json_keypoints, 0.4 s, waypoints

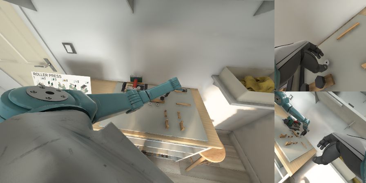R 451 -295 1164, 27 38 -88, 51 72 47, 40, tips 15 19 125, 24 74 126, 6 74 125. L 622 207 941, 0 0 -100, -77 -64 0, 34, tips 15 -22 124, 24 -71 125, 6 -71 125. Base. Head 41 47. Camera 90 52 1502, 52 45 -73, 66 -76 0
{"right": {"points": [418.4, -340.9, 1270.2, 435.4, -316.7, 1150.1, 465.7, -273.4, 1178.0], "thumb": [15.2, 19.3, 124.6], "index": [23.8, 74.0, 125.9], "middle": [6.5, 74.2, 125.5]}, "left": {"points": [621.9, 207.0, 1061.0, 601.2, 189.6, 941.0, 642.4, 224.1, 940.9], "thumb": [15.2, -22.3, 124.1], "index": [24.1, -71.0, 125.3], "middle": [6.2, -71.1, 125.1]}, "base": [0.0, 0.0, 0.000], "head": [0.714, 0.821]}

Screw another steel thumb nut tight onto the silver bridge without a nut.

{"right": {"points": [418.4, -341.1, 1270.1, 435.3, -316.9, 1150.0, 465.8, -273.6, 1177.9], "thumb": [15.3, 19.4, 124.6], "index": [23.8, 73.8, 125.9], "middle": [6.4, 73.9, 125.5]}, "left": {"points": [622.3, 207.2, 1028.7, 601.5, 189.7, 908.7, 643.2, 224.4, 908.6], "thumb": [15.3, -22.7, 124.3], "index": [23.9, -71.4, 125.6], "middle": [6.1, -71.2, 125.1]}, "base": [0.0, 0.1, 0.000], "head": [0.712, 0.821]}
